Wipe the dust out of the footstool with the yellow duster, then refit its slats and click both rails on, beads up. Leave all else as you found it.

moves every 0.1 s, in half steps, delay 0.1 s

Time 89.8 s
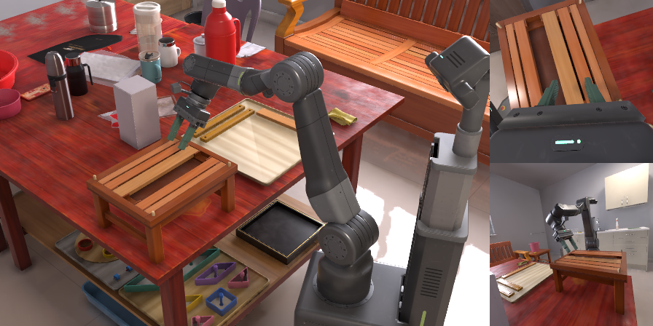C535 R443749630451581467445500584052e525669578

R568514585502532499500
R568516585502532499500
R566520584500532500500
R566524586500532500500
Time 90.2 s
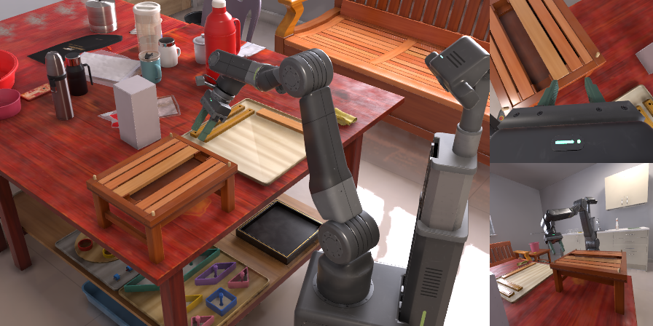C535 R458753649445581480466500594052e530669584

R568526585502532499500
R567526583502532499500
R567528581502534499500
R566528584500534500500
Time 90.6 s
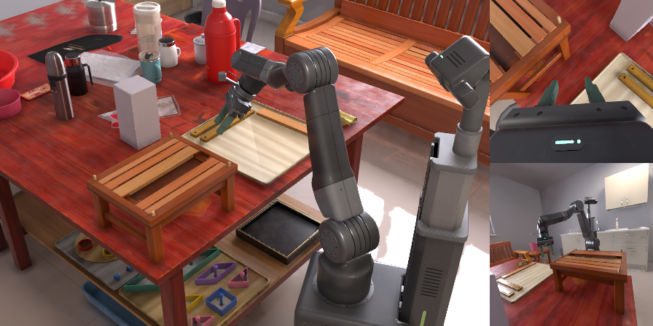C535 R472759668442581494490500600052e534671591

R567530583500532500500
R567530583502532499500
R567528583502532499500
R567528583502532499500
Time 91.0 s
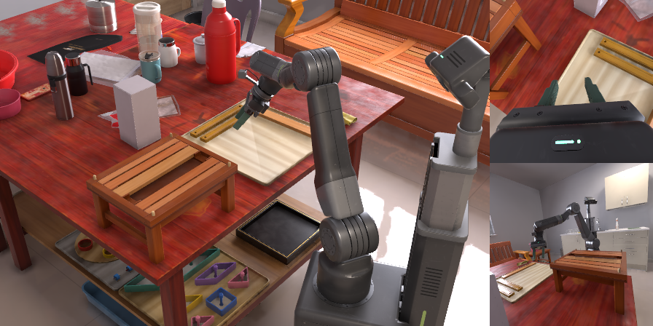C535 R487765686442581508514500599052e538675600

R567530583500532500500
R567530583500532500500
R569530582502532499500
R569530582502534499500
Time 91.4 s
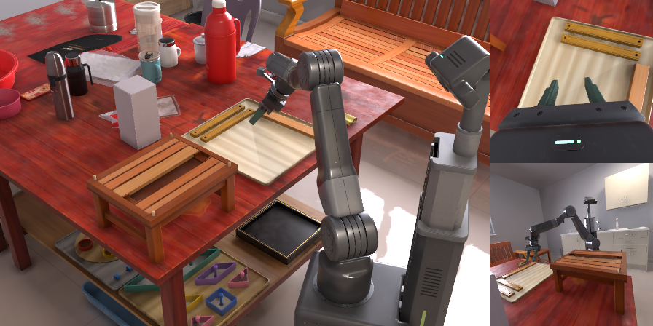C535 R501772705446581521537501593052e541681609

R569528582500534500500
R569530582500532500500
R567528583502530499500
R566528580502524499500
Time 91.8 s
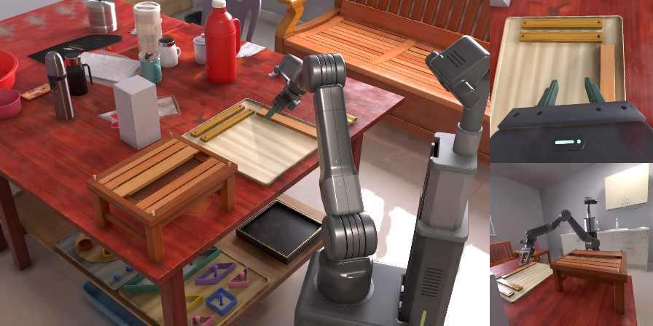C535 R516779723452581533558501581052e545689620

R562526572502518499500
R550520556502510499500
R533512538
R516506519500502500500
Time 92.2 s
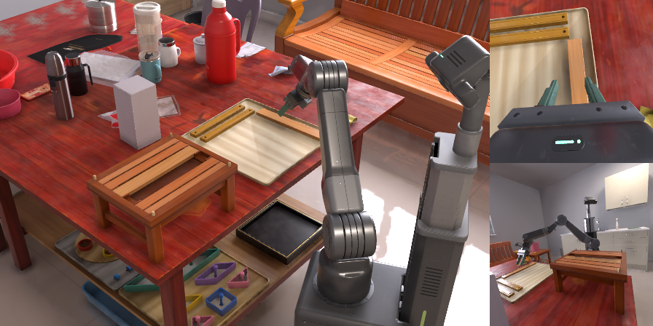C535 R527784736456581537565500576052e549697628

hold
hold
hold
hold
